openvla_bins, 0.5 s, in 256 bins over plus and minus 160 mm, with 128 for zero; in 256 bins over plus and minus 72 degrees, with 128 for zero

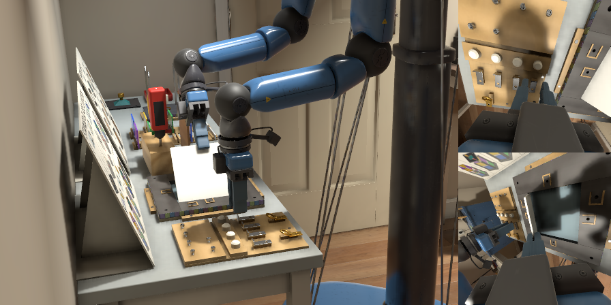R -63 -18 1488, 18 92 -34, -15 37 92, 2. L 19 108 1322, 5 94 33, -24 -31 92, 26. Base. Camera 585, -5 -94 -33

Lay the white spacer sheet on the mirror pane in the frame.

127 130 129 128 128 128 0 128 128 128 128 128 128 70 128 128 128
